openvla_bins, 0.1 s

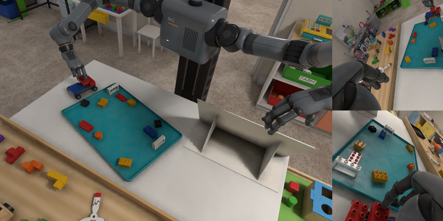R -431 -175 1156, -5 66 75, 57 63 -52, 20, tips 15 22 123, 26 72 124, 6 45 64, -14 43 56. L 334 31 623, -8 68 73, 100 3 8, 96, tips 17 13 122, 29 -106 123, 6 -107 125, -18 -107 121. Base. Camera 1607, 8 -68 -72

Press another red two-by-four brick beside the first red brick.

128 130 130 128 128 128 14 128 128 128 128 128 128 128 128 128 128 128 128 128 128 128 128 128 128 255 128 128 128 128 128 128 128 128 128 128 128 128 128 128 128
